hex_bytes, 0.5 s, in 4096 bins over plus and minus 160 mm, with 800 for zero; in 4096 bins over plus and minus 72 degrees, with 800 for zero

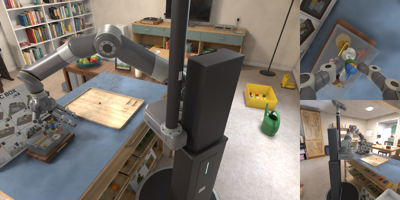R -503 644 769, 6 100 0, 99 -6 14, 29, tips 0 -27 175, 30 123 158, 0 25 178, -30 119 162. Base. Camera 1566, 0 54 84, 100 0 0

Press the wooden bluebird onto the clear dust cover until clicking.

7F086C63B83780F7A3CF98008008008008008008008008008008147EF800800800
